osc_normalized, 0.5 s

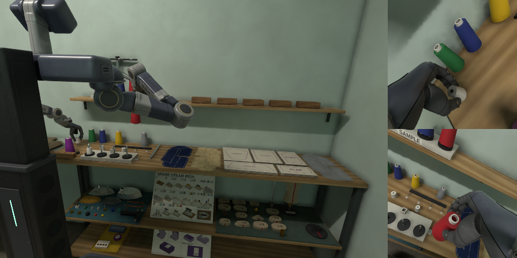R 399 -171 327, 0 25 -97, 100 0 0, 31, tips 15 22 124, 23 68 125, 6 69 125, -11 43 56, -22 42 51. L 585 360 50, 2 -1 -100, -95 30 -2, 19, tips 15 -29 124, 24 -64 125, 7 -63 125, -10 -41 58, -21 -40 52. Base. Camera -632 -634 522, 96 12 -27, 14 -99 3

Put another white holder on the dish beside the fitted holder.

[-0.001, -0.003, 0.000, 0.000, 0.000, 0.000, 0.67, 0.000, 0.000, 0.000, 0.000, 0.000, 0.000, 0.000, 0.000, 0.000, 0.000, 0.000, 0.000, 0.000, 0.000, 0.000, -0.320, -0.552, 0.241, 0.001, 0.004, 0.076, 0.91, 0.000, 0.000, 0.000, 0.000, 0.000, 0.000, 0.000, 0.000, 0.000, -0.006, -0.004, -0.004, 0.000, 0.000, 0.000, 0.000, 0.000, 0.000]
